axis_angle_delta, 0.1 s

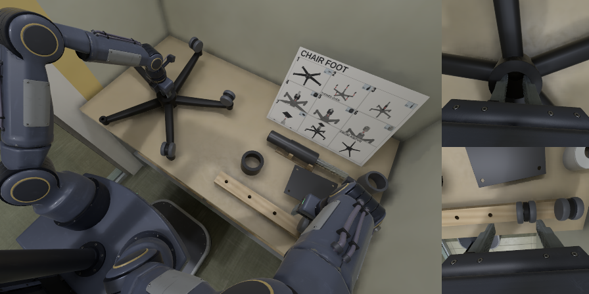R 412 -459 138, 0 1 -100, 1 -100 -1, 74. L 570 253 62, 11 9 -99, -7 -99 -10, 27. Base. Camera 221 -301 743, 36 27 -89, 57 -82 -2

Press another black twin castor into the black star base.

right position: 0.1 -2.2 -1.6; rotation: -0.69 -0.02 -0.72 0.7
left position: 0.0 -0.1 0.5; rotation: -0.48 -0.88 0.09 0.8; gripper: 3.5
base: 0.0 0.0 0.0
